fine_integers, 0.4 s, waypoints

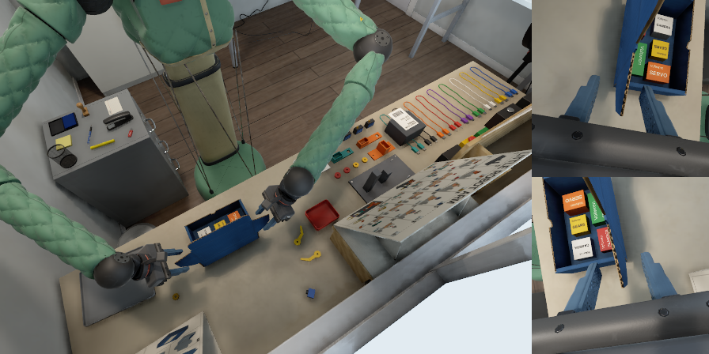R 736 -385 185, 1 57 -82, 100 -4 -2, 50. L 750 -97 185, -6 -57 -82, -100 8 2, 50. Base. Camera 1050 -217 1033, -45 22 -87, 50 86 -4
73562,-38508,18528,-19134,-18298,-5848,5016,74973,-9657,18545,17859,-19238,5454,5045,0,0,0

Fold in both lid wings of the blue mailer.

73707,-38619,18525,-19131,-18291,-5842,5016,75018,-9820,18487,17859,-19241,5454,5045,1,-2,0
